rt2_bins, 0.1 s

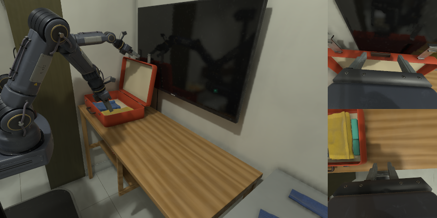R 469 -86 173, 37 1 -93, 2 -100 0, 29. L 816 230 418, 85 -2 -53, -2 -100 0, 91. Base. Camera 112 -996 581, 59 71 -39, 78 -62 6

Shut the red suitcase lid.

0 128 128 128 128 128 128 187 129 128 127 128 128 128 44 128 128 128
